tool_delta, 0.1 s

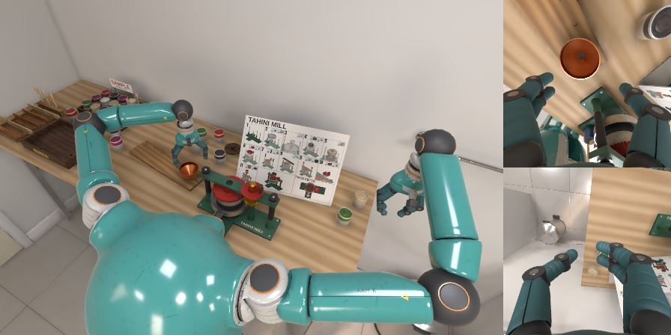R 407 614 452, 0 100 0, -95 0 31, 27, tips 0 -23 146, 12 21 146, -12 22 147. L -223 785 816, 0 100 0, 95 0 32, 98, tips 0 58 146, 12 -57 147, -12 -57 147. Base. Camera 926, 2 71 70, 100 -3 0

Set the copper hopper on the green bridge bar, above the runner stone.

R500500500500500500501t500500500i500500500m500500500 L519488518499501499501t500500500i500500500m500500500 B500500500
